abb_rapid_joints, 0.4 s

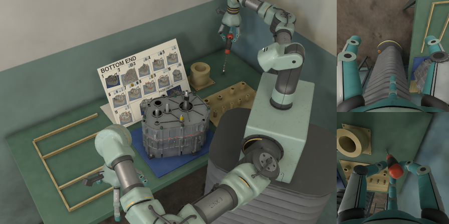R joints 114 87 -109 64 -131 116 -96, 330 -721 203, 0 -1 -100, -83 -55 1, 31, tips 0 -24 147, 20 12 146, -21 12 147. L joints 117 67 -97 111 -120 128 -11, 409 367 313, 0 0 -100, 98 -19 0, 142, tips 0 82 146, 71 -41 147, -71 -41 147. Torso joints 352. Base. Camera 53 927 1295, 24 -67 -70, -94 -35 0
T_ROB_R: MoveAbsJ [113.8,87.4,-108.6,64.3,-130.7,116.4,-95.8], vmax, fine, tool0;
T_ROB_R: g_MoveTo 31.1;
T_ROB_R: Set_thumb [0.0,-23.7,146.7];
T_ROB_R: Set_index [20.2,11.6,146.3];
T_ROB_R: Set_middle [-20.6,11.7,146.6];
T_ROB_L: MoveAbsJ [116.6,66.9,-96.8,111.1,-119.6,128.0,-11.3], vmax, fine, tool0;
T_ROB_L: g_MoveTo 142.1;
T_ROB_L: Set_thumb [0.0,81.7,146.4];
T_ROB_L: Set_index [70.6,-40.9,146.8];
T_ROB_L: Set_middle [-71.4,-41.3,146.8];
Set_torso [352.0];
Set_base [0.0,0.0,0.0];

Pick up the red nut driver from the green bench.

T_ROB_R: MoveAbsJ [113.8,89.7,-107.4,74.0,-131.9,118.1,-89.2], vmax, fine, tool0;
T_ROB_R: Set_thumb [0.0,-23.7,146.8];
T_ROB_R: Set_index [20.5,11.6,146.4];
T_ROB_R: Set_middle [-20.5,11.5,146.6];
T_ROB_L: MoveAbsJ [116.5,66.8,-96.8,111.1,-119.6,128.0,-11.3], vmax, fine, tool0;
T_ROB_L: Set_thumb [0.0,81.7,146.8];
T_ROB_L: Set_index [70.5,-40.8,146.8];
T_ROB_L: Set_middle [-71.1,-40.8,146.7];
Set_base [0.0,-0.1,0.0];
